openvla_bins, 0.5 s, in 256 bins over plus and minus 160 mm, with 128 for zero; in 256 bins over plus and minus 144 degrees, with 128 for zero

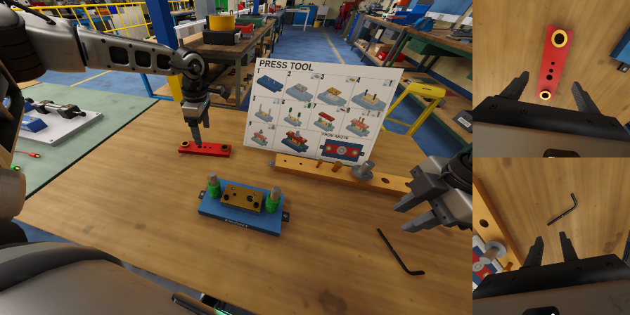R 349 121 323, 0 70 71, -28 69 -67, 32. L -115 -85 536, 0 69 72, -14 71 -69, 85. Base. Head 19 46. Camera 409, 0 -70 -72

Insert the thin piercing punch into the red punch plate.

128 128 128 128 128 128 75 127 151 152 128 128 128 196 128 128 128 128 128
